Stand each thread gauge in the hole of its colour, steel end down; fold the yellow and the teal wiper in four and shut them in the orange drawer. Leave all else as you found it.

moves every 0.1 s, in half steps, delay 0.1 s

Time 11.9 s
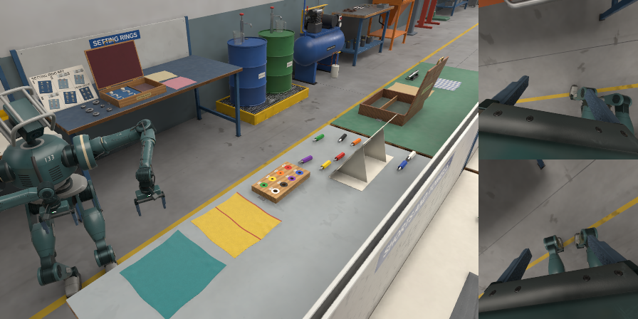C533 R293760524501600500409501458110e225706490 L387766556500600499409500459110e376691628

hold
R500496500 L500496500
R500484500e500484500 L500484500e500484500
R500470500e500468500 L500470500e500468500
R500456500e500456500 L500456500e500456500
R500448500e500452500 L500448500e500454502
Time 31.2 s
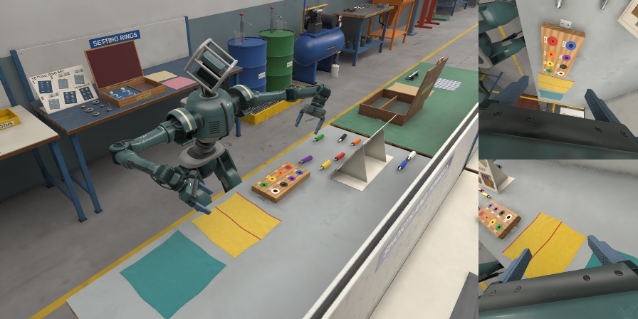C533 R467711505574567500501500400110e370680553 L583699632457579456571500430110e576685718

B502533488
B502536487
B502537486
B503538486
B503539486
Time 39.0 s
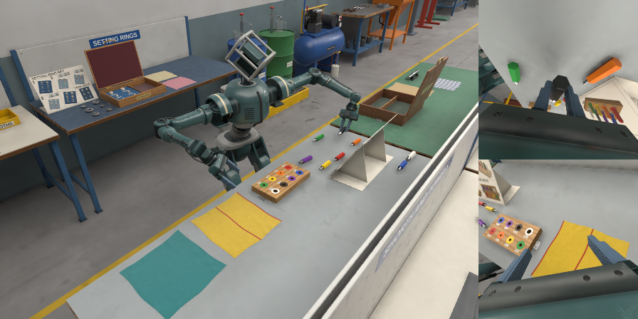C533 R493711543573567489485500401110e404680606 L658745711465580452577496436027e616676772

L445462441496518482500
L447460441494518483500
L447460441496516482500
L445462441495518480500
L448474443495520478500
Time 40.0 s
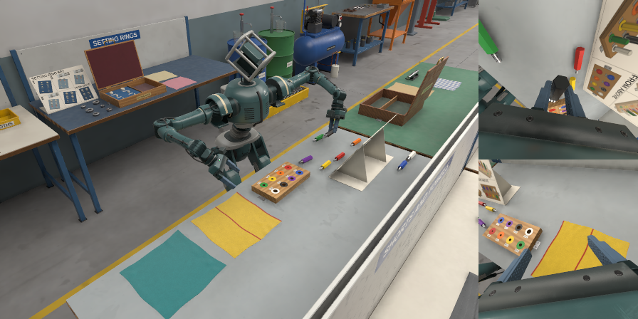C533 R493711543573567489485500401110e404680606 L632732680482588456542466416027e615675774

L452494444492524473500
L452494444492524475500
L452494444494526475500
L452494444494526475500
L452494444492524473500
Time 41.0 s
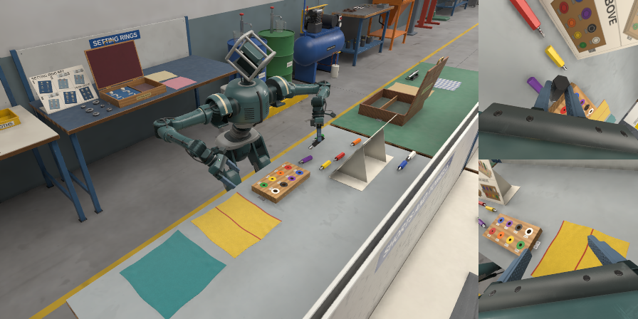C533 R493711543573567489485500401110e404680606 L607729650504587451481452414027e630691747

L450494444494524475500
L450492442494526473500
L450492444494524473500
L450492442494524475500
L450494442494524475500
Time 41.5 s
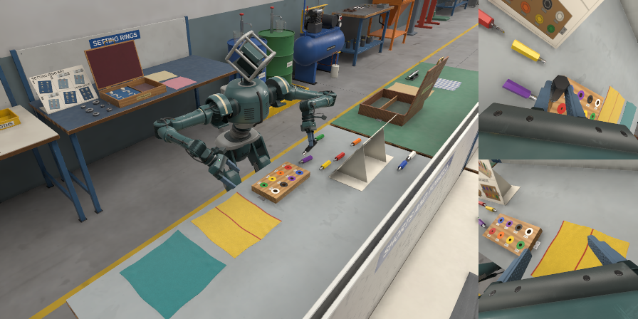C533 R493711543573567489485500401110e404680606 L594727635514582445452457424027e633698722

L450494442494526473500
L450492444494526473500
L450492444494526475500e477494420
L450490442494524475500e473490421
L448490443492524475500e469488424
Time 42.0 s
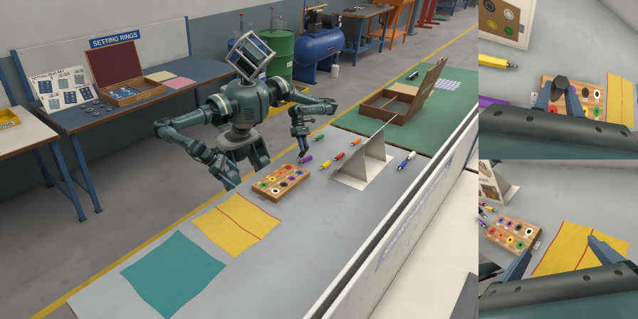C533 R493711543573567489485500401110e404680606 L581726620520576438427469439027e629699699

L448492443492524473500
L448494443494524475500
L448504443495522478500
L445516441496518482500
L443524439496516482500e451500440
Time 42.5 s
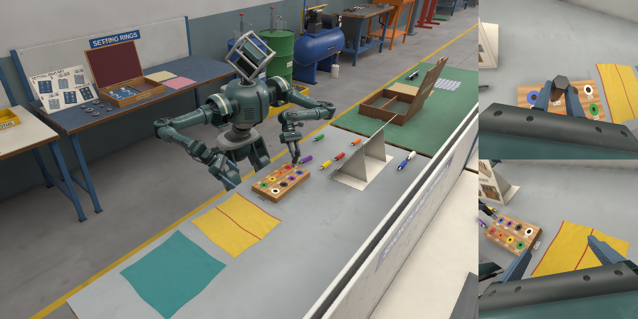C533 R493711543573567489485500401110e404680606 L568725604522568430411485457027e620697680

L443524439496516482500
L443524441496516484500
L448522447498514486500
L467514466499510490500
L486504488
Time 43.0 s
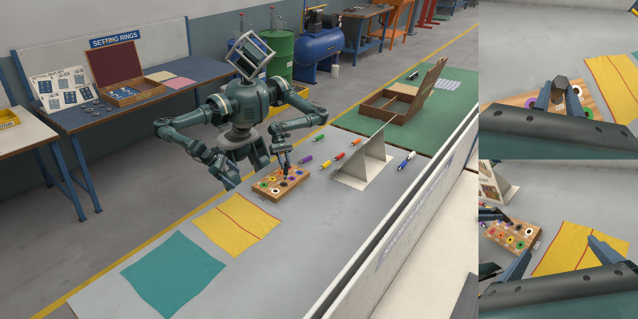C533 R493711543573567489485500401110e404680606 L554731588522563425405499470027e607698666

hold
hold
L502504500
L504508497
L504510497
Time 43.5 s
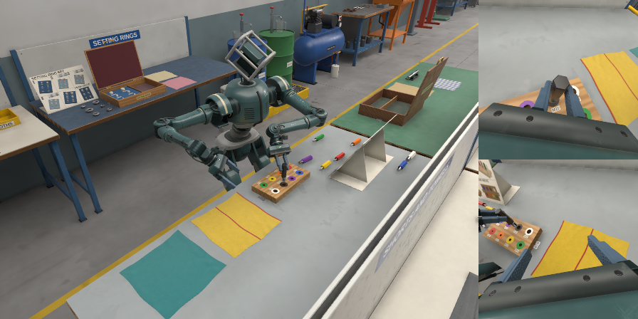C533 R493711543573567489485500401110e404680606 L552732587522562425404500472027e605699665

L502510498
L502510498
L500510500e498500498
L500510500e500496498
L500508500e498500498
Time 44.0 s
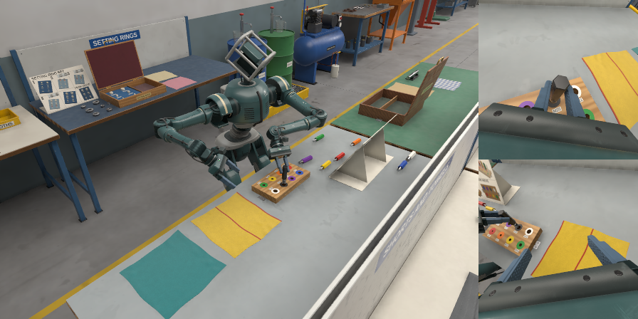C533 R493711543573567489485500401110e404680606 L553735586522562425404500472027e605700665

L500506500
hold
hold
hold
L500502500
L500506500
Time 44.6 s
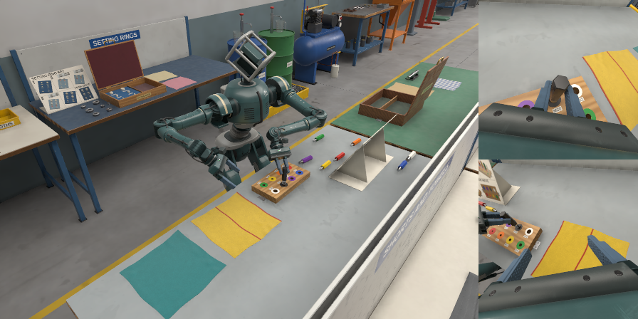C533 R493711543573567489485500401110e404680606 L553736586522562425404500472027e605700665

L500510500
L500510502
L500510502
L500510500
L500512500
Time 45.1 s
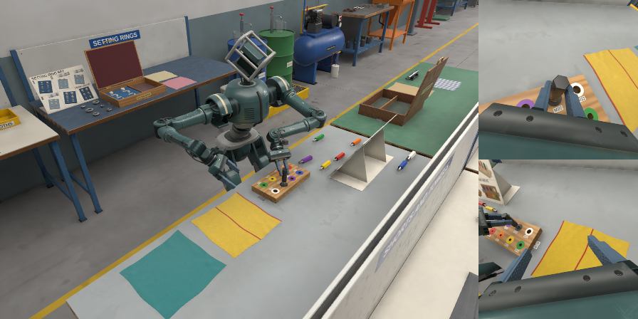C533 R493711543573567489485500401110e404680606 L553739586522562425404500472027e605702665

L498512500
L498514500
L500514500
L500514500
L500512502
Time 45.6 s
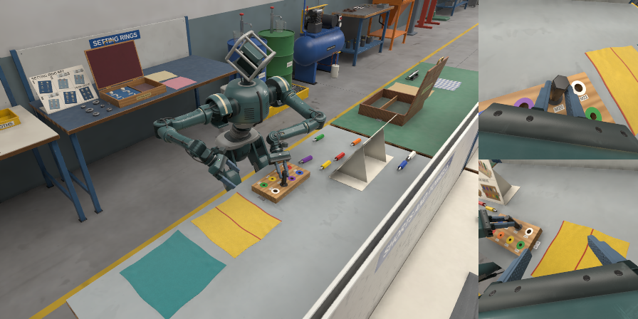C533 R493711543573567489485500401110e404680606 L553742586522562425404500472027e605704666

L500510502
hold
hold
L500508500
L502504500502500500523
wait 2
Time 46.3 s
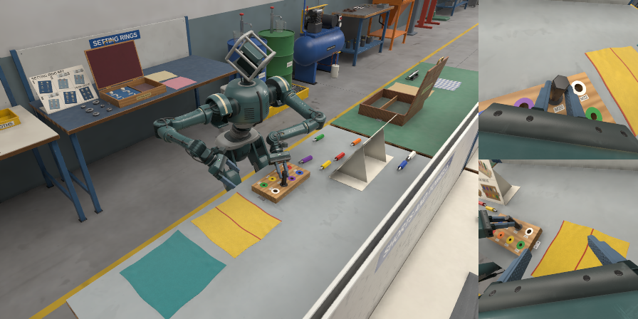C533 R493711543573567489485500401110e404680606 L552742586522561424404500472027e605704666

hold
hold
hold
hold
hold
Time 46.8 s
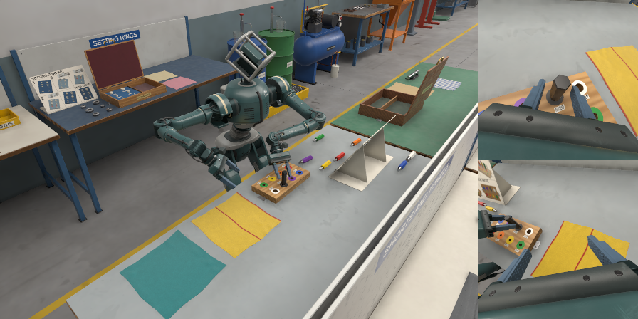C533 R493711543573567489485500401110e404680606 L553743586522562424404501472050e605704666

hold
L494486517
L491470534e508484501
L489462540e510480501
L493462539500498502511e508486503
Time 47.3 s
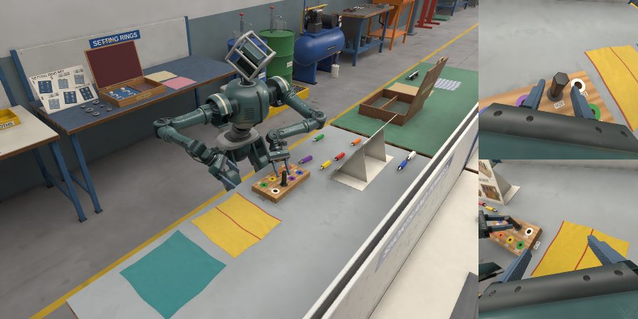C533 R493711543573567489485500401110e404680606 L552740589522562424404501472050e606703666

L505456538503492508500e515486508
L521448533506486515500e522482513
L529444532507484519500e525480517
L528448530506484517500
L517466520503490510500
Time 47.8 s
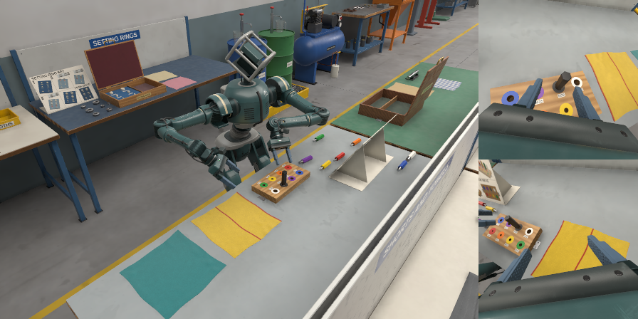C533 R493711543573567489485500401110e404680606 L554728599522566428407493465061e610699669

L505488507
hold
hold
L512504512504490512500
L521508523509480523500
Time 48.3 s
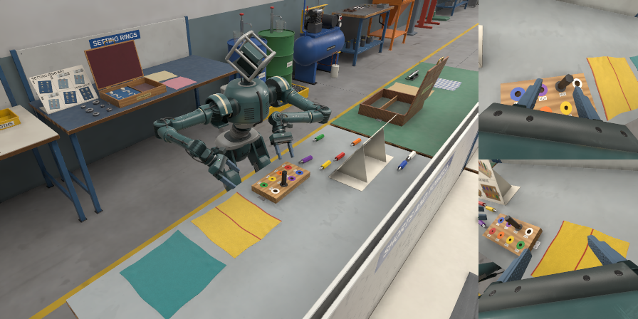C533 R493711543573567489485500401110e404680606 L556723602522568430409489460061e612697670

L526510531510476527500
L522510531510476527500
L522510531510476527500
L524510531510476527500
L524510529510476527500
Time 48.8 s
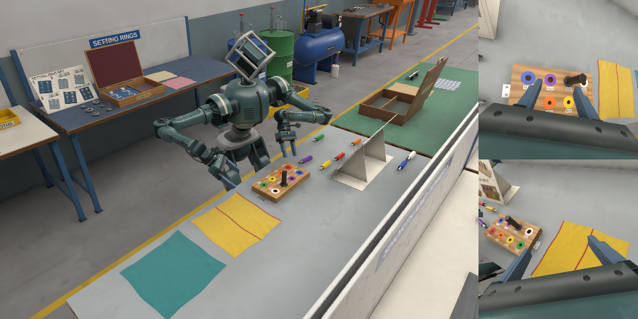C533 R493711543573567489485500401110e404680606 L562726610518578440424472441061e615703676

L522510529510476527500
L522510529510476527500e517514534
L522510531510476527500
L522510531510476527500
L522510529510476527500
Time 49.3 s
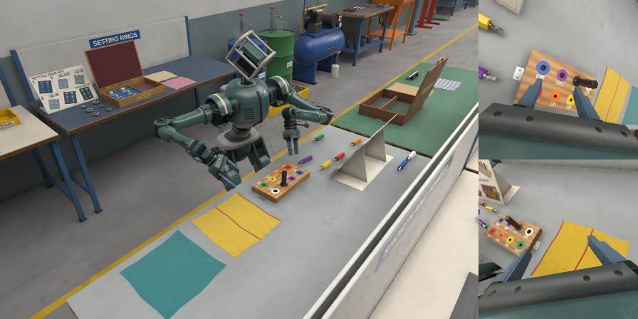C533 R493711543573567489485500401110e404680606 L568728618509586450448461424061e620708685

L522508529510476527500
L522508529510476527500
L522508529510476527500
L522508529510476527500
L520508529510476527500
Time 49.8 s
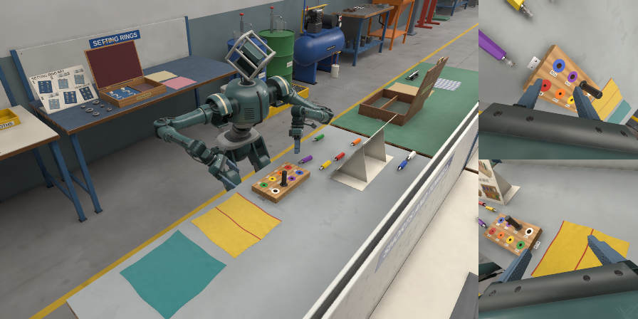C533 R493711543573567489485500401110e404680606 L574731626496591458476459412061e623712696

L520506529510476527500
L520506529510476527500
L522506527510476527500
L522508527510476527500
L522508527510476527500
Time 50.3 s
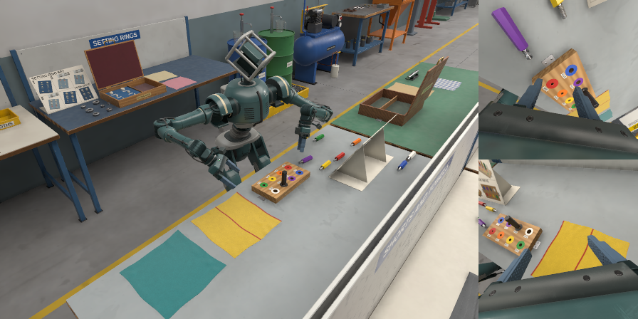C533 R493711543573567489485500401110e404680606 L579732633482591463505464407061e625715709

L520506529510476527500
L520506528508476527500
L522506527510476527500
L522506527510476527500
L522506527510476527500
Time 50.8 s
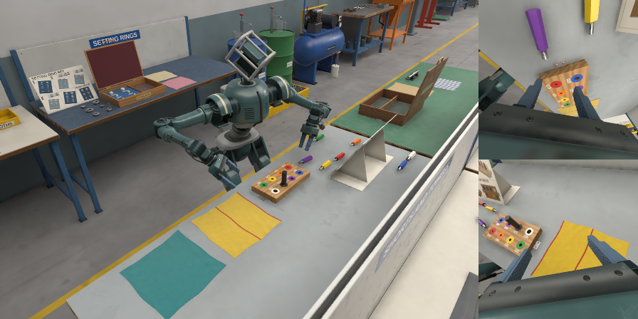C533 R493711543573567489485500401110e404680606 L584734641467588465533476409061e626716723

L520508528510478525500
L522526527507480521500e498488559
L522544527506484517500
L522556527506486517500
L522556525506486515500
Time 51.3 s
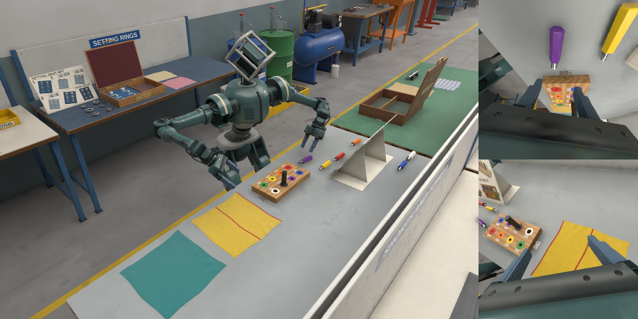C533 R493711543573567489485500401110e404680606 L590741648457583464552491415061e626714738

L522556527504486516500
L520550526504488514500
L514532516503492508500
L505512505
L500502500
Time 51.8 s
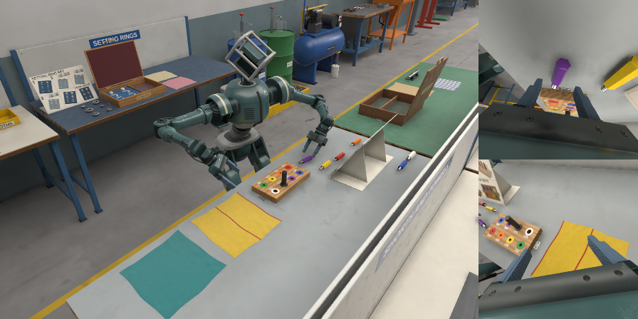C533 R493711543573567489485500401110e404680606 L595752654451579462561500421061e623712749

hold
L500502500
L498516500500502500500
L498534500
L496542501500502502500
L496540503
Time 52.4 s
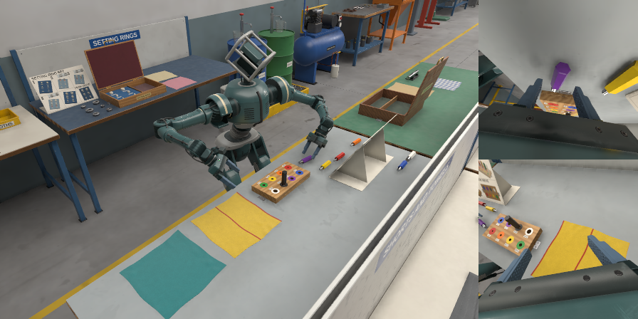C533 R493711543573567489485500401110e404680606 L594756654451579463560500420061e622714749

L498526502500502500500
hold
hold
hold
L500500500500500500460
L500500500500500500460
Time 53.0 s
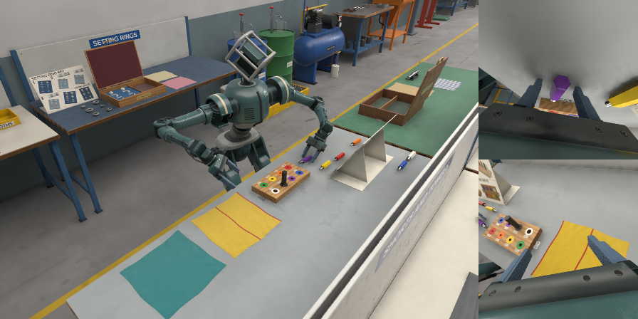C533 R493711543573567489485500401110e404680606 L594761654450578463559500420061e621716749

L500500500500500500460
L500500500500500500460
L500500500500500500460
hold
hold
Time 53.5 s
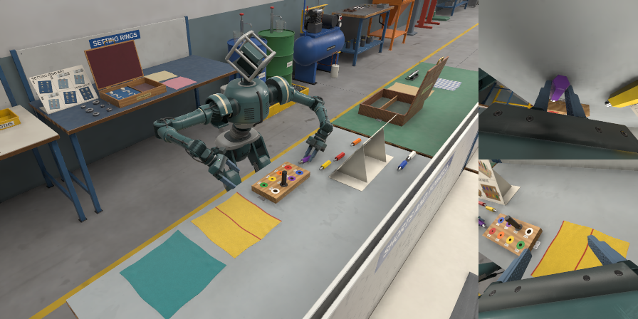C533 R493711543573567489485500401110e404680606 L594761654450578463559500420027e621716749

hold
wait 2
L500476498
L500450498
L502436498
L500438498500502498500
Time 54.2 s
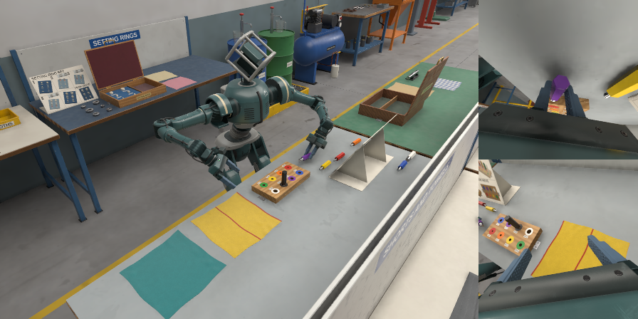C533 R493711543573567489485500401110e404680606 L594755654450579463559500420027e622714749

L494442487497508490500
L484446474494516483500
L479448469491520479500
L481448466491520477500
L481446466491520477500
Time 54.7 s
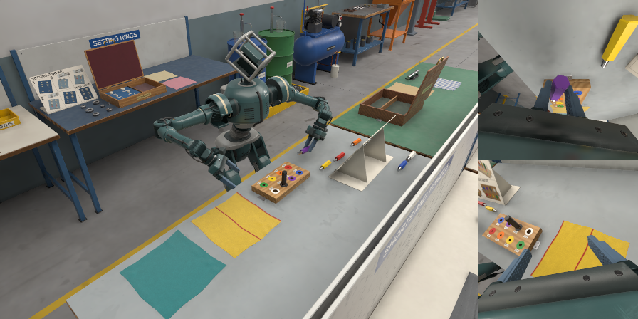C533 R493711543573567489485500401110e404680606 L591740649457583465549489414027e625713741

L481450466491520477500
L484468470491522477500
L486486474490522475500
L487494476490522475500
L487494476490524475500
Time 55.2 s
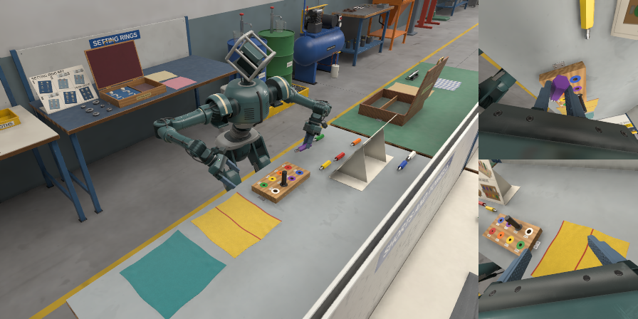C533 R493711543573567489485500401110e404680606 L587732641470589466528474408027e627714725

L486494474490524473500
L488494473490524473500
L488494473490522473500
L487494476490522475500
L487494476490524475500
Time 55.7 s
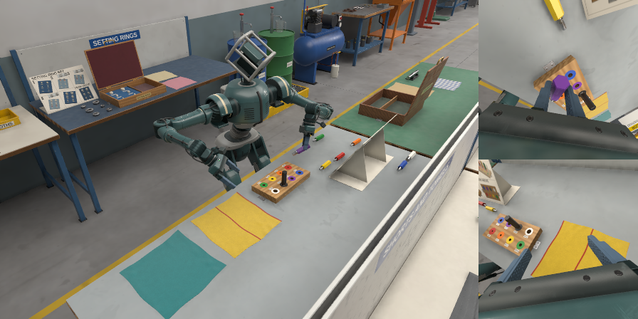C533 R493711543573567489485500401110e404680606 L584731634484592463501463407027e627714713

L486494474490524473500
L488494473490524473500
L486492474488524473500
L486492474489522475500
L486492474490522475500
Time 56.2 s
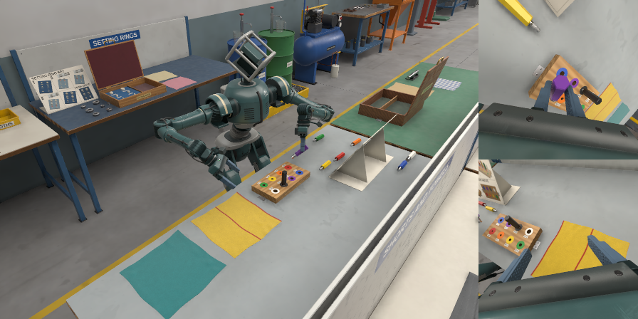C533 R493711543573567489485500401110e404680606 L580729627498590457471459414027e626712703

L486494474490522473500
L488492473490524473500
L486492474490524473500
L486490472490524473500
L484492472490524473500
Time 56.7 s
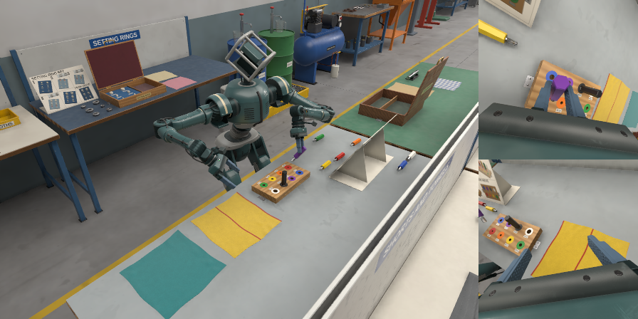C533 R493711543573567489485500401110e404680606 L577727620510586449445463426027e624709695

L486490474490524475500
L486492474490522475500
L486492472490522473500
L484492472490524473500
L484490474490524473500
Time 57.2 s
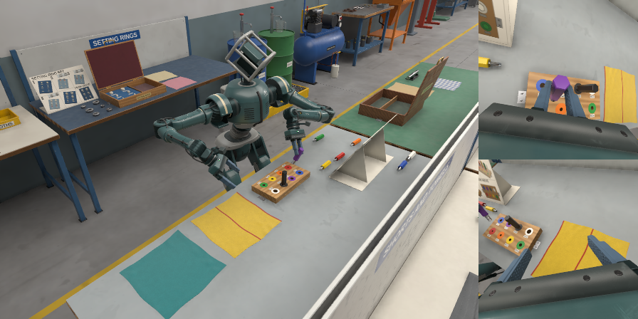C533 R493711543573567489485500401110e404680606 L573726612519578440423474442027e622706688

L484490474490524475500e493482481
L484492472490522475500e498478482
L482506472491520479500e494492485
L482522474494516483500e490506487
L483532476494514485500e488512489
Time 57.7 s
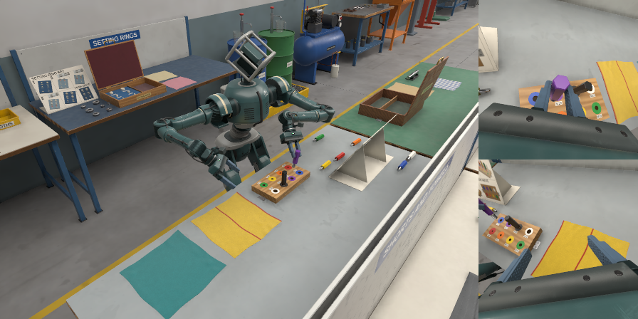C533 R493711543573567489485500401110e404680606 L569725605522568430409488460027e620702683

L483532476494514485500
L485532476494514485500
L485530476494512487500
L488518486497508492500
L495506495
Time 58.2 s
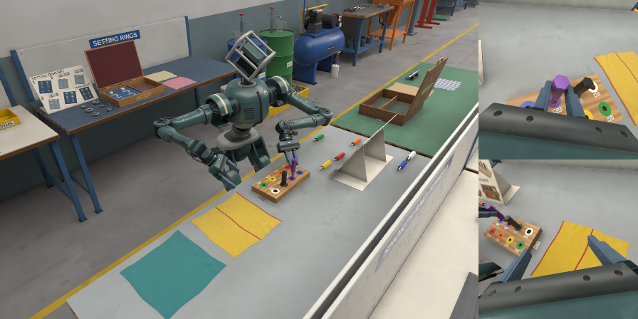C533 R493711543573567489485500401110e404680606 L565734599522562425404499471027e617706680

hold
hold
L500502502500500498500
L498504502502500498500
L496506503
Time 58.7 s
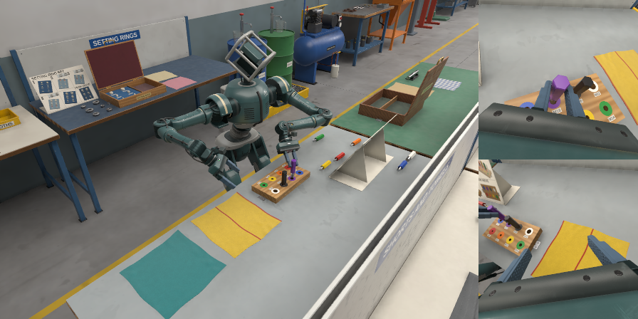C533 R493711543573567489485500401110e404680606 L565734599522562424404500472027e617706679

L498506502
L498506502
L500504502
L500504500
L500504500
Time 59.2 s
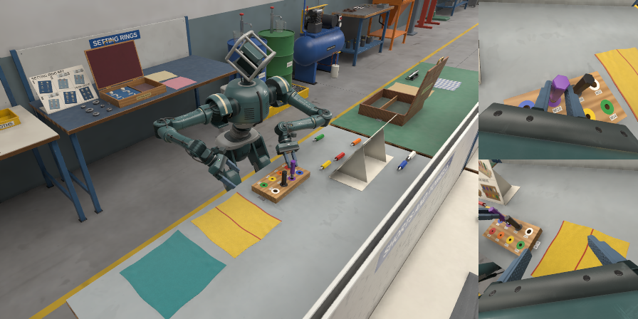C533 R493711543573567489485500401110e404680606 L565736599522562425404501472027e616707679

L500506500
L500506500
L500508500
L500508500
L500510502
